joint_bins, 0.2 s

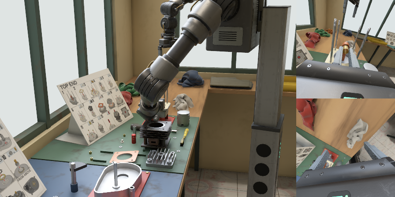R joints 106 40 -125 110 -64 4 7, 490 -310 1089, 0 0 -100, -50 -86 0, 110. L joints 33 35 -92 85 14 32 -140, 418 29 950, 21 -98 -1, -98 -21 0, 18. Torso joints 922. Base. Camera -261 1545 1435, 41 -87 -28, -90 -43 -1

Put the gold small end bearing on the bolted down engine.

128 128 128 128 128 128 128 255 128 126 128 127 128 127 128 36 128 128 128 128
